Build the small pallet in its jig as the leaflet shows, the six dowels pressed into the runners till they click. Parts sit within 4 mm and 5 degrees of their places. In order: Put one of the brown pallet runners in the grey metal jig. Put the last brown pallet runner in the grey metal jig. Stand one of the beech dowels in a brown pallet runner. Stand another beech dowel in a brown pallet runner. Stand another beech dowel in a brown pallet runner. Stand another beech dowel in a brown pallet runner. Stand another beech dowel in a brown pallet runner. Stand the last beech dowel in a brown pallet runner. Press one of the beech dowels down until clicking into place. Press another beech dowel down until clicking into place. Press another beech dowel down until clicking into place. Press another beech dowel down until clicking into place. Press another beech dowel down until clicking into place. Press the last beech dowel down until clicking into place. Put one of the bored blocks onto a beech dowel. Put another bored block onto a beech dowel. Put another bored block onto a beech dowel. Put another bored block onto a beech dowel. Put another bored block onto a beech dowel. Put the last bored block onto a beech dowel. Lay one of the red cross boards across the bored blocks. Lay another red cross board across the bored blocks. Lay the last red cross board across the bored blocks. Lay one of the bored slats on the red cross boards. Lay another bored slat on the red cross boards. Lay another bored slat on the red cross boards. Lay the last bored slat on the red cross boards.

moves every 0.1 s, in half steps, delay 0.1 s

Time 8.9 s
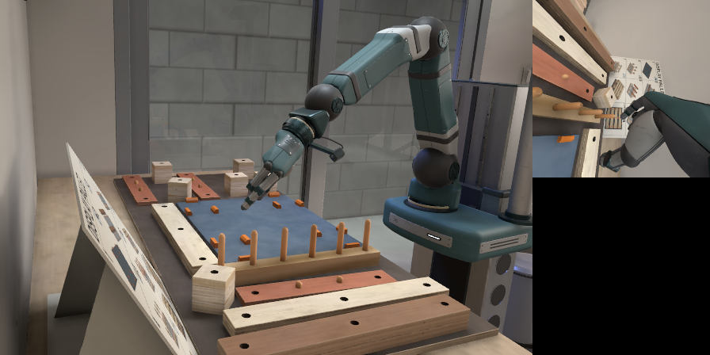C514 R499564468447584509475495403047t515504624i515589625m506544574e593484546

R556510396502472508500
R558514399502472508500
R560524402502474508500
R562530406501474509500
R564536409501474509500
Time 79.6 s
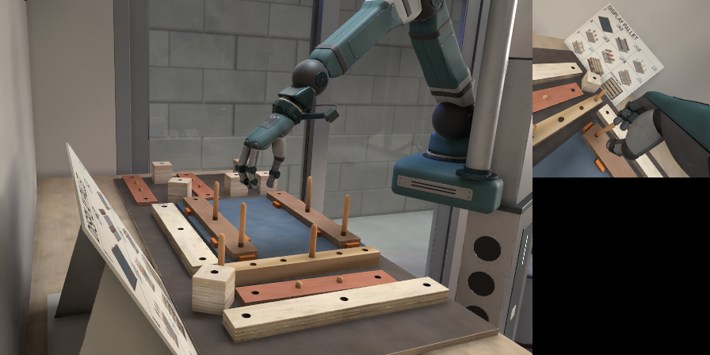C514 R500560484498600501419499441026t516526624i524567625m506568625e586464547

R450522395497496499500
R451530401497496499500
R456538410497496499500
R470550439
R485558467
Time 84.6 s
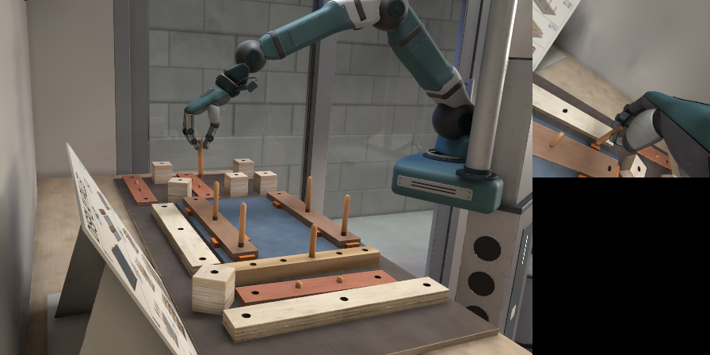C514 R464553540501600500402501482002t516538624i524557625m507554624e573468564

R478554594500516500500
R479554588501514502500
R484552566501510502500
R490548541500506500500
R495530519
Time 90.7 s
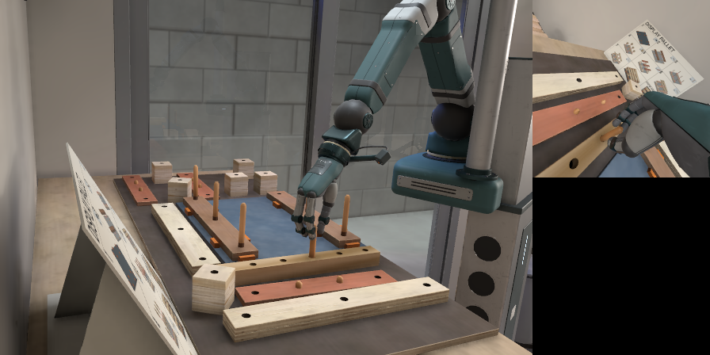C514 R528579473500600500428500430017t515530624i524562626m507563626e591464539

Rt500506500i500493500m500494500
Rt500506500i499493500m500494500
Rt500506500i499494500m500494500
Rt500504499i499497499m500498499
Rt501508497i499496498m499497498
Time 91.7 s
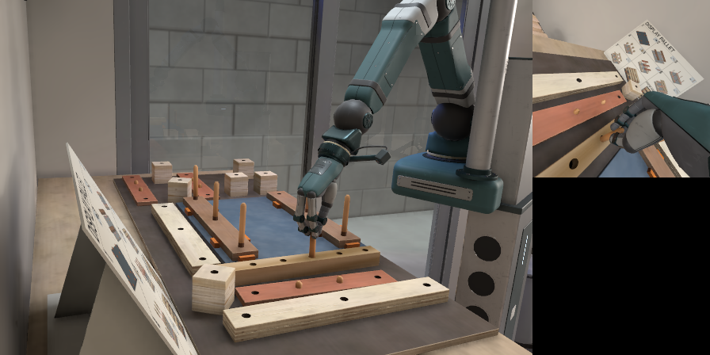C514 R528578473500600500428500430003t515537624i524554626m506555625e591464540

R498434515500502500500
R496432535500506500500
R492450568500512500500m500496498
R489476596500518500500t501508498
R486490612500520500500t501509497m500495498
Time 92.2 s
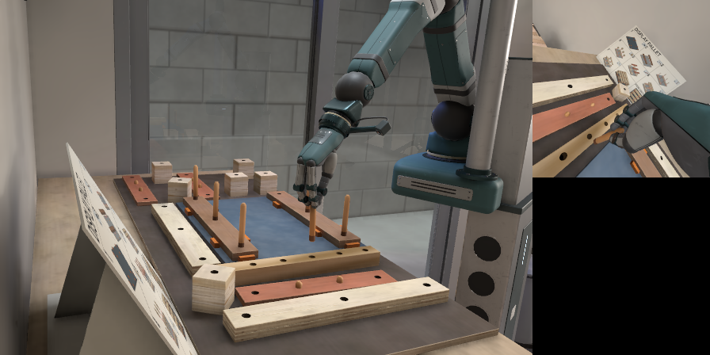C514 R527564480500600500425500434003t515537624i524554625m506555625e598457548

R484494615502522499500t501510497i498495498
R485494617502522499500
R483494618502524499500
R483494621500526500500
R483496621502526499500
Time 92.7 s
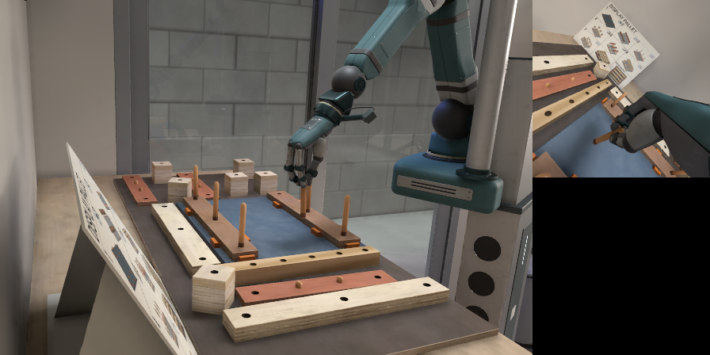C514 R524562509500600499414500449003t515537624i524554625m507555625e604452561

R485496622502526499500
R484496623502526499500
R484496623501528502500
R483498621501528502500
R484504623502530499500
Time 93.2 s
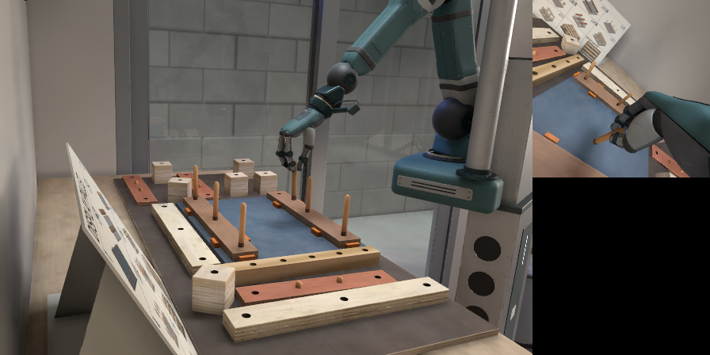C514 R521561538500600499404500471003t515537624i524554625m507555625e610449569

R482508624502530499500
R483510625502530499500
R485512624503530501500
R485514622503528501500
R488516615503528501500
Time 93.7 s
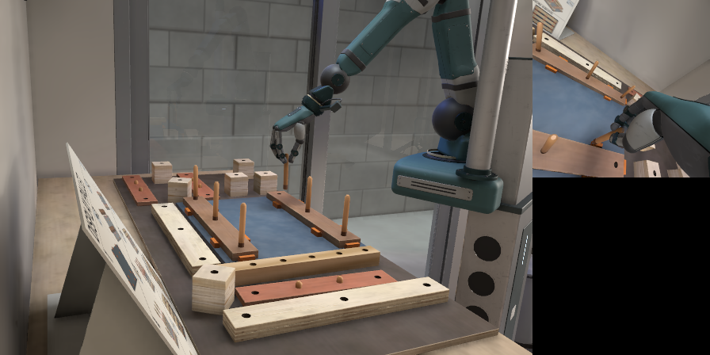C514 R517563567500600499400500498003t515537624i524554625m507555625e610449574

R490526591502522499500
R494534560502514499500
R498528534
R501510516501502502500
R501500506m499494497
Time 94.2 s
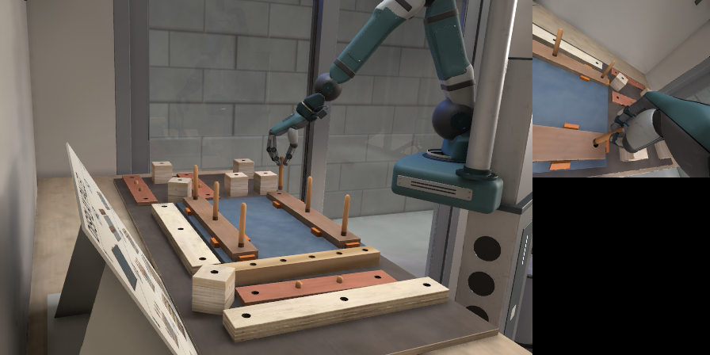C514 R515569585501600500401501513003t515537624i524554625m507555625e603451578

hold
hold
hold
R500500500503498501500
R500502500503496501500
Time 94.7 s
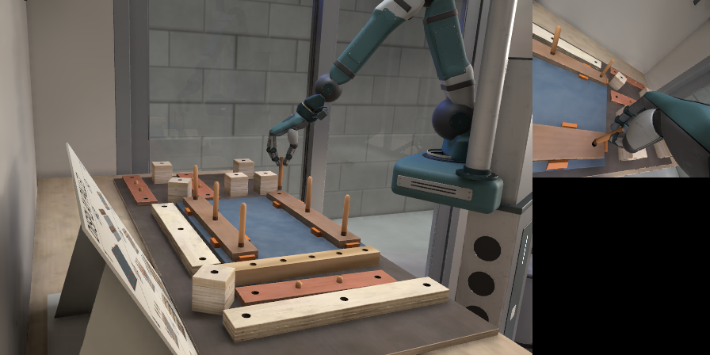C514 R515569586500600500401500514002t515537624i524554625m506555625e603451578

R500504500503496501500
R500504500503496501500
hold
R500502500503496501500
R500504500503496501500
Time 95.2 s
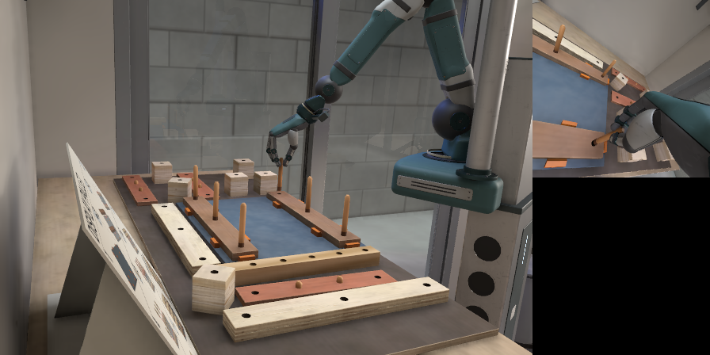C514 R515570586499600502401499510002t515537624i524554625m506555625e602451578

R499504498503496501500
R499502498503496501500
R500502500503496501500
R502504499503496501500
hold
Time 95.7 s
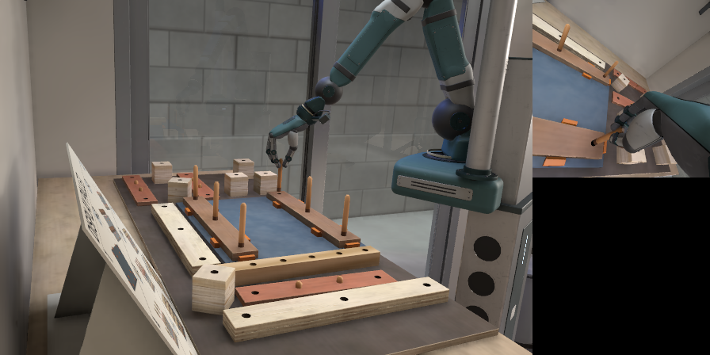C514 R515570586499600505400498507002t515537624i524554625m506555625e602451578

R500506500502498499500
R500508500
R500512500
R500510500
R500506500
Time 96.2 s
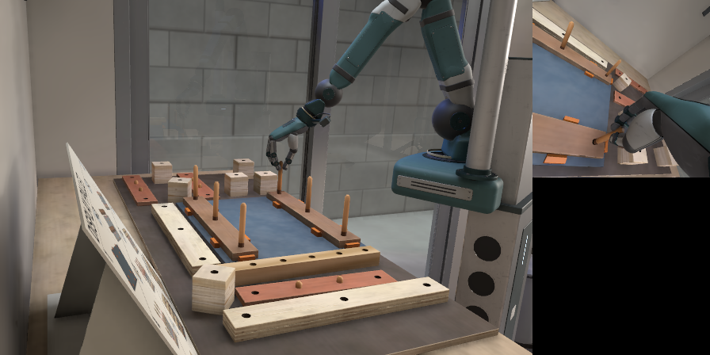C514 R515572586499600506400499505002t515537624i524554625m506555625e600452578

R500504500
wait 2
R500504500t500505499i500497499m500497499
Rt499500500i500500501m500499500
R500502500t500498500i500502500m500502500
R501496502t500496500i500505500m500504500
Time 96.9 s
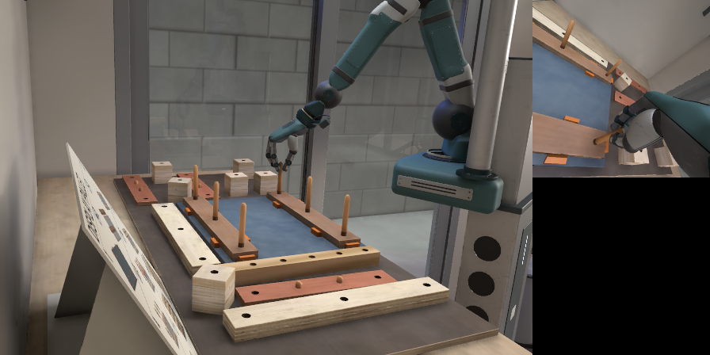C514 R515573586499600506400498505003t515536624i524554626m506555625e599452578

R501478502t500490500i501513499m500512500
R500458500501500502500t501487500i500516500m500514500
R497442499500500507500t501492500i499511500m500510500
R494440499499502514500t500497500i499504500m500504500
R490456499500502523500
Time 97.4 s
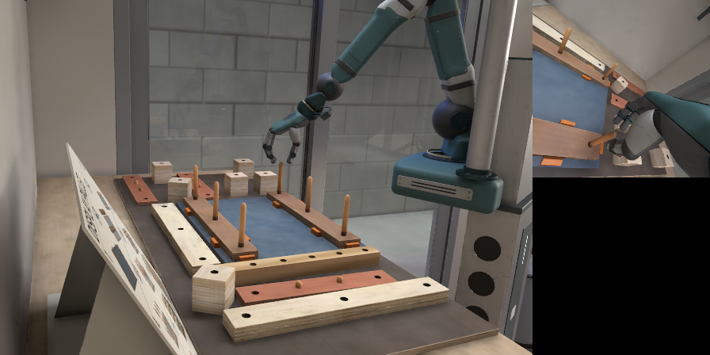C514 R515566586497600506400496505031t515524625i524570626m506569625e606450578

R487476498500504531500t500501500i500499500
R485492498498504532500
R485496498498504534500
R485496498499504533500
R486498497498502532500
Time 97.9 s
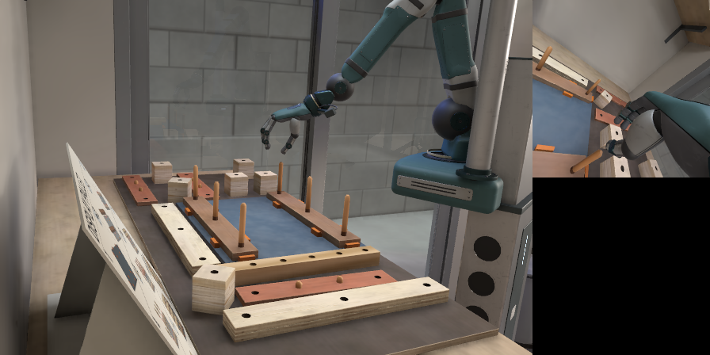C514 R510559586472596506404472508030t515524624i524569626m506570625e609449577

R489506497499502524500
R492512498498502520500
hold
hold
R500500500
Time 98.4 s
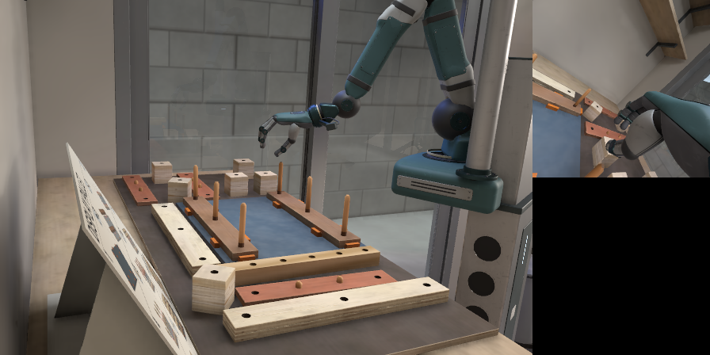C514 R507560585454588505412453510030t515524624i524569626m506570625e602451578

hold
hold
hold
Rt504502500i501504500
Rt528513498i502523500m501513504
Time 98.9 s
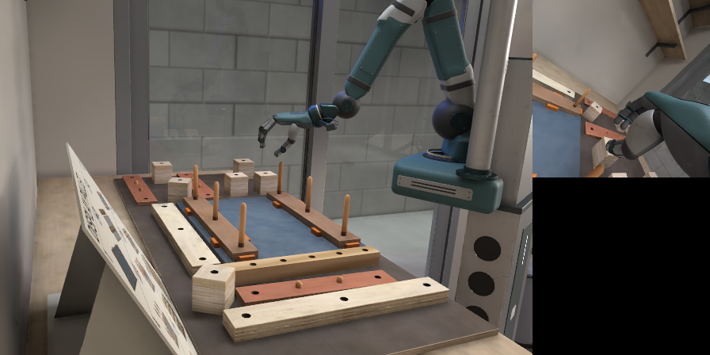C514 R507560585454588505412453510030t515524624i524569626m506570625e602451578

Rt547534485i503546493m500539503
Rt546552469i502562475m499568487
Rt520559457m498563476
Rt494548463m498540476
Rt490526478i500509491
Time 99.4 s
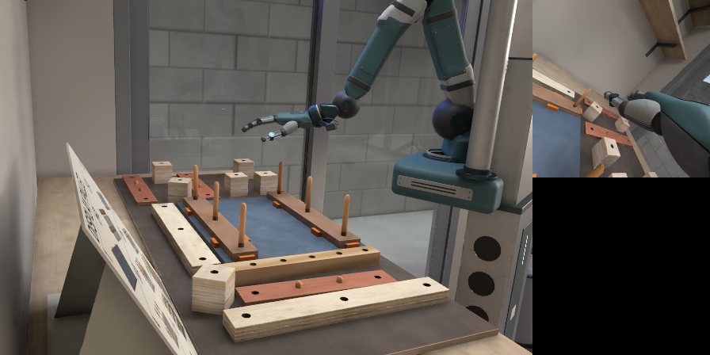C514 R507560585454588505412453510040t570584589i527636604m505643612e602451578

Rt493510491i500506494m499506493
Rt493505497m500503497
R500512500
R500536500
R500564500t498500501
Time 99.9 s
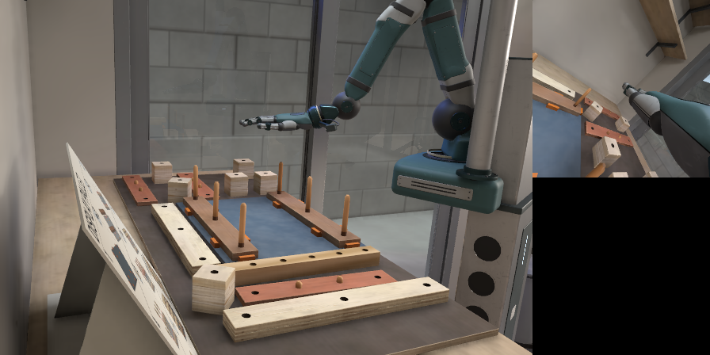C514 R507562585454588505412453510030t557604573i527643597m504654602e601451578

R499586503t499500501
R501592502
R501586502
R500570500
R500554500
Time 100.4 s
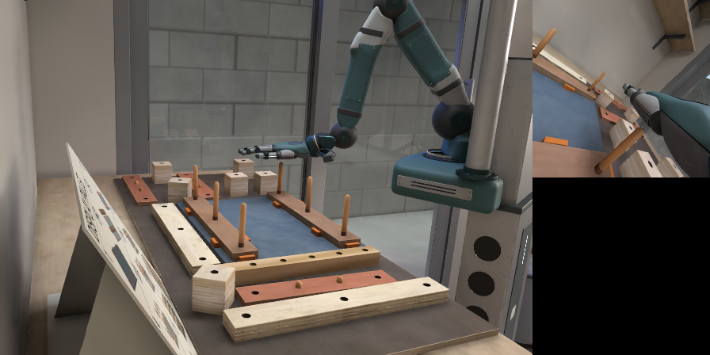C514 R507583585454588506412453510029t555604574i527643597m504654602e580462581

R500540500
R502530499
R499526498
R497530499
R496530500500500500500
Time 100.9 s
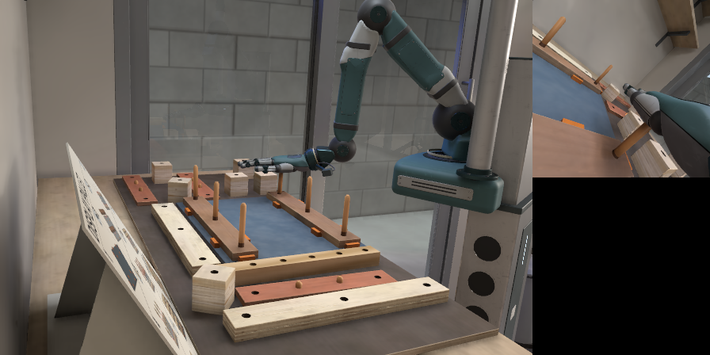C514 R507590585454588506412453510029t555604574i527643597m504654602e570470582

R497522499
hold
hold
R499508498
R497496499
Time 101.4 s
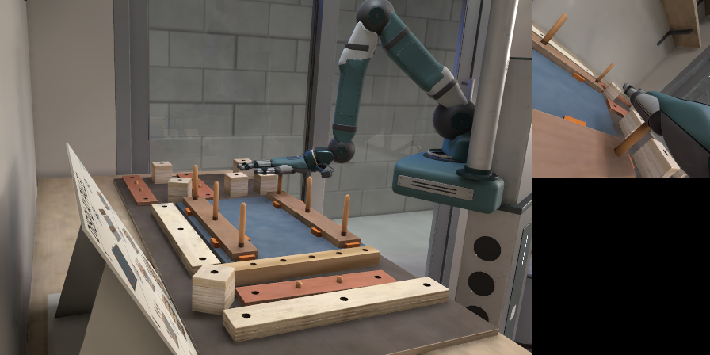C514 R507591585455589506412454510029t555604574i527643597m504654602e569471582

R497484499
R499470498
R500454500
R500448500
R500458500
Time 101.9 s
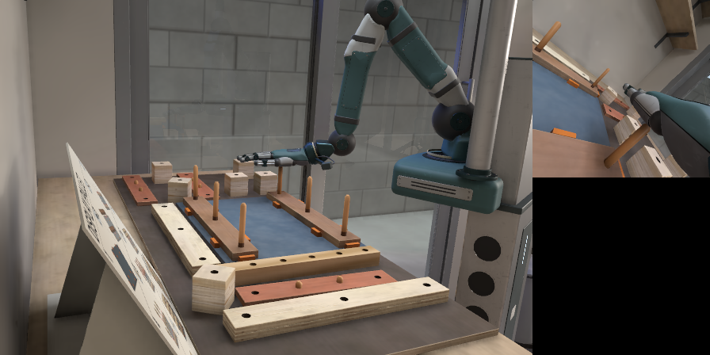C514 R506584585454588506412453510029t555604574i527643597m504654602e574466581

R500474500
R500490500
hold
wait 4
R500502500e487498501
Re478496502
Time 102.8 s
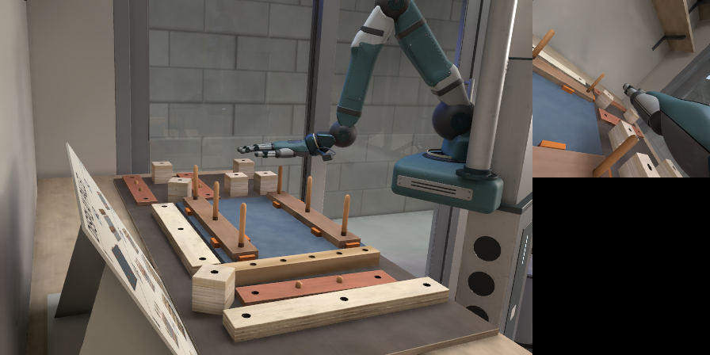C514 R506580585453588506412453510029t555604574i527643597m504654602e580462580

Re470494504
Re467494504
Re463494504
R500502500e461496505
Re460496503
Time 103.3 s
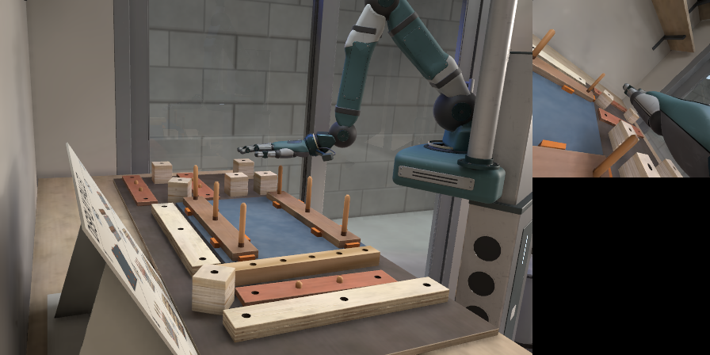C514 R506580585453588506412453510029t555604574i527643597m504654602e573460581

Re461496505
Re463496504
Re465498505
Re470498504
R500498500e474498504
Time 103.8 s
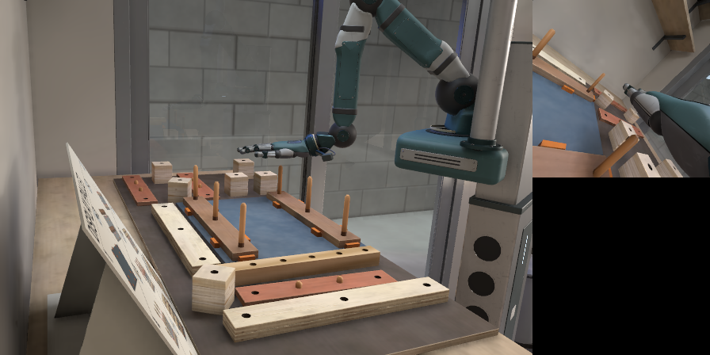C514 R506580585453588506412453510029t555604574i527643597m504654602e564459582

Re480498503
Re485498502
hold
hold
hold
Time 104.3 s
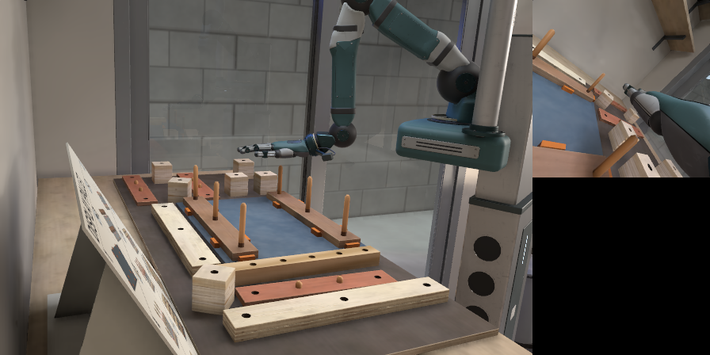C514 R506580585453588506412453510029t555604574i527643597m504654602e559458583

hold
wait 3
Re491502501
hold
R500502500e485502502
Re482504502
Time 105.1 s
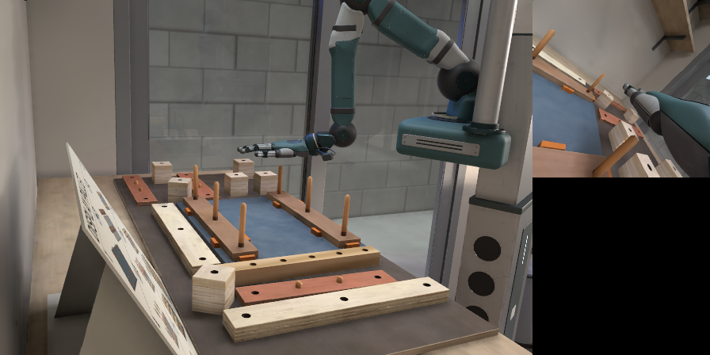C514 R506580585453588506412453510029t555604574i527643597m504654602e558458583

Re478502502
Re478502502
Re478502502
Re478502502
Re478502502
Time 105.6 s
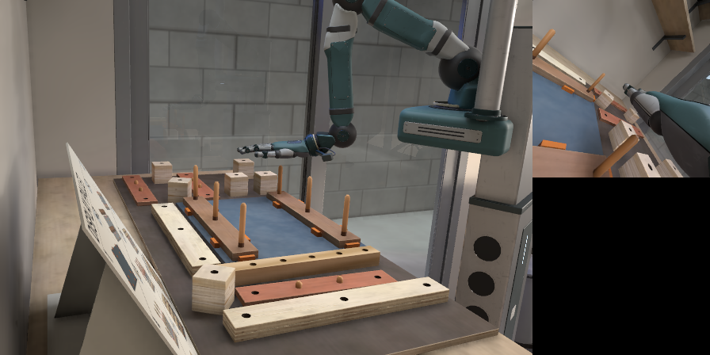C514 R506580585453588506412453510029t555604574i527643597m504654602e553459584

Re480502503
Re482502502
Re483502503
Re485502502
Re487502501
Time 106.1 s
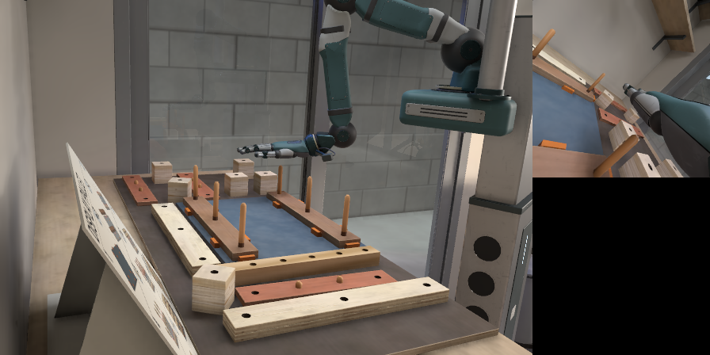C514 R506580585453588506412453510029t555604574i527643597m504654602e548459584

Re488502503
Re489500502
R500498500e491500501
Re494500501
Re496500500
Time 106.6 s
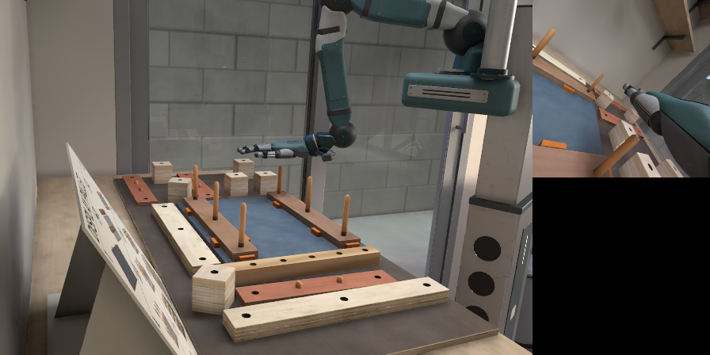C514 R506580585453588506412453510029t555604574i527643597m504654602e545459585

hold
Re498498501
hold
hold
hold
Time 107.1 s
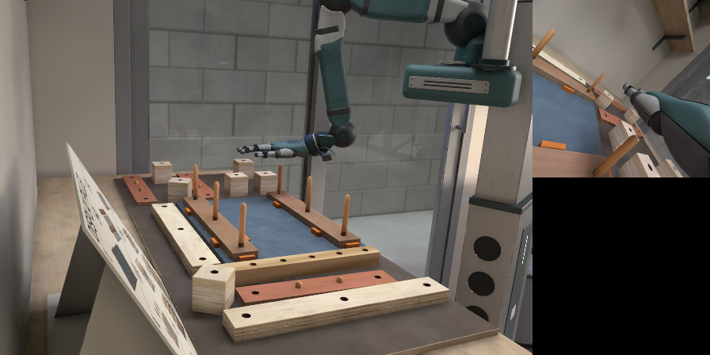C514 R506580585453588506412453510029t555604574i527643597m504654602e544459585

hold
R510496482500496500500
R520492460500490500500
R530490435500484500500
R535488420500480500500
